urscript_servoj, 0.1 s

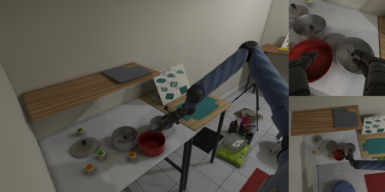R joints 127 42 -126 132 -56 -27 -107, 751 -181 122, 67 8 -74, 16 -99 4, 109, tips 0 -71 177, 15 60 178, -15 60 178. Torso joints 522. Base. Camera 198 529 851, 61 -62 -49, -73 -68 -3
servoj([2.2240, 0.7297, -2.2016, 2.3066, -0.9797, -0.4799, -1.8642])
rq_move(73)
set_thumb([0.000, -0.071, 0.177])
set_index([0.015, 0.060, 0.178])
set_middle([-0.015, 0.060, 0.178])
set_torso([0.522])
set_base([0.000, 0.000, 0.0000])

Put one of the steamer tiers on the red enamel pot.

servoj([2.1902, 0.8153, -2.1546, 2.2699, -0.9812, -0.4035, -2.0109])
rq_move(102)
set_thumb([0.000, -0.062, 0.176])
set_index([0.015, 0.048, 0.178])
set_middle([-0.015, 0.049, 0.178])
set_base([0.000, 0.000, 0.0005])
